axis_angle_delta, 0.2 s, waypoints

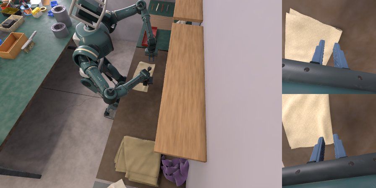R 459 -137 870, 4 31 -95, 100 0 4, 22. L 460 140 863, 5 -2 -100, 100 0 5, 22. Base. Camera 548 -892 1929, -9 52 -85, 98 18 0

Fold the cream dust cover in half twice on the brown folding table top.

right position: -2.2 0.2 1.2; rotation: -0.99 -0.17 0.00 4.0
left position: -2.2 -0.1 1.3; rotation: 0.69 -0.72 0.00 1.1
base: 0.0 0.0 0.0
